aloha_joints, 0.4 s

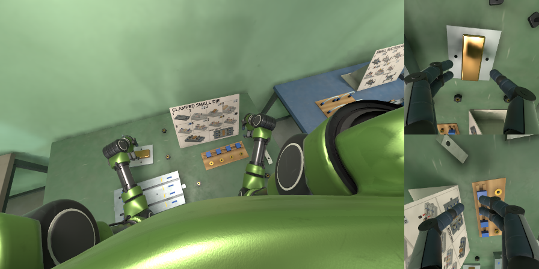R joints 30 -12 118 20 -70 150, 410 -367 152, 0 0 -100, -100 0 0, 26, tips 0 -22 145, 12 21 147, -12 21 146. L joints 14 -8 105 14 -59 157, 473 298 99, 0 0 -100, 100 -9 0, 67, tips 0 43 146, 12 -41 147, -12 -42 147. Torso joints 814. Base. Camera 92 -16 939, 42 -11 -90, -25 -97 0
[0.252, -0.134, 1.824, 0.251, -1.034, 2.741, 0.53, 0.000, 0.043, 0.146, 0.012, -0.041, 0.147, -0.012, -0.042, 0.147, 0.518, -0.216, 2.054, 0.346, -1.227, 2.613, 0.21, 0.000, -0.022, 0.145, 0.012, 0.021, 0.147, -0.012, 0.021, 0.146, 0.814, 0.000, 0.000, 0.000]

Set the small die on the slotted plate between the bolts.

[0.261, -0.125, 1.685, 0.287, -0.916, 2.691, 0.43, 0.000, 0.037, 0.145, 0.012, -0.036, 0.147, -0.012, -0.037, 0.147, 0.518, -0.216, 2.054, 0.346, -1.227, 2.613, 0.21, 0.000, -0.023, 0.146, 0.012, 0.022, 0.147, -0.012, 0.021, 0.146, 0.814, 0.000, 0.000, 0.000]
